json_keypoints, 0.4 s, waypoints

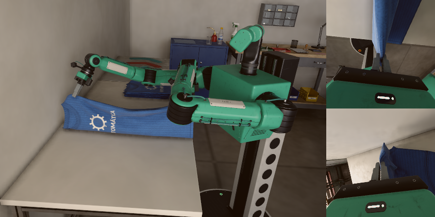R 793 -437 197, 53 24 -82, -37 -80 -48, 4. L 244 -174 196, -19 -7 -98, -42 -90 14, 7. Base. Camera 880 959 731, -36 -84 -40, -93 37 5
{"right": {"points": [729.9, -465.9, 294.6, 797.4, -427.3, 202.4, 788.7, -446.2, 191.2]}, "left": {"points": [266.0, -165.6, 313.6, 237.8, -185.7, 197.9, 249.3, -161.3, 194.0]}, "base": [0.0, 0.0, 0.000]}

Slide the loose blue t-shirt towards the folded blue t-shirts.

{"right": {"points": [729.6, -465.9, 294.8, 796.6, -428.4, 202.1, 789.0, -445.0, 192.2]}, "left": {"points": [265.7, -165.9, 313.7, 237.4, -186.0, 198.0, 248.9, -161.5, 194.1]}, "base": [-45.1, -101.2, 0.003]}
